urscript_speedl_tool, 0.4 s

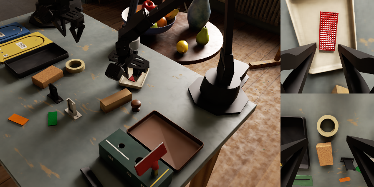R -235 498 881, 3 100 4, 79 0 -62, 66. L -4 624 809, 13 97 18, 87 -3 -49, 37. Camera 641, 3 65 76, 100 -5 0

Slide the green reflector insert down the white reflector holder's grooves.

speedl(in_tool([0.000, 0.000, 0.000, 0.00, 0.00, 0.00]), a=5) # right
rq_move(0) # right
speedl(in_tool([-0.006, -0.013, -0.083, 0.01, -0.08, -0.14]), a=5) # left
rq_move(110) # left
